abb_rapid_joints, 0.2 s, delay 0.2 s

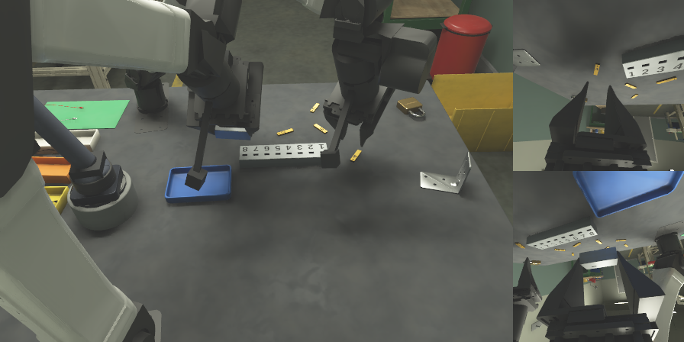R joints 63 -3 123 17 84 -7, 222 45 89, 21 65 -73, -95 30 -1, 60. L joints 42 44 59 77 119 88, 427 27 53, 33 36 -87, -72 69 1, 34. Camera 205 -455 458, 8 73 -68, 99 -15 -5
T_ROB_R: MoveAbsJ [63.0,-3.1,123.2,17.4,84.0,-7.3], vmax, fine, tool0;
T_ROB_R: g_MoveTo 59.7;
T_ROB_L: MoveAbsJ [42.3,44.1,59.1,76.7,119.4,88.1], vmax, fine, tool0;
T_ROB_L: g_MoveTo 33.5;

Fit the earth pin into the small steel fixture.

T_ROB_R: g_MoveTo 49.6;
T_ROB_L: MoveAbsJ [42.3,44.8,60.5,74.7,119.9,88.5], vmax, fine, tool0;
T_ROB_L: g_MoveTo 21.5;
